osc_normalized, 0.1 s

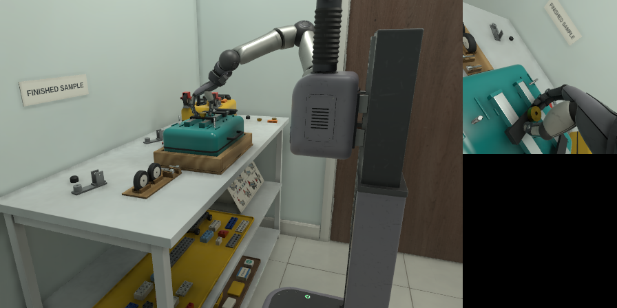R 467 -143 924, -1 0 -100, 99 15 -1, 34, tips 13 16 104, 20 62 106, 5 63 105, -9 34 55. Base. Camera -35 922 1153, 33 -89 -31, -94 -35 -1

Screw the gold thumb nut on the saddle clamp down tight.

[0.000, 0.000, 0.000, 0.004, 0.002, 0.282, 0.15, 0.000, 0.000, 0.000, 0.000, 0.000, 0.000, 0.000, 0.000, 0.000, 0.000, 0.000, 0.000, 0.000, 0.000, 0.000]
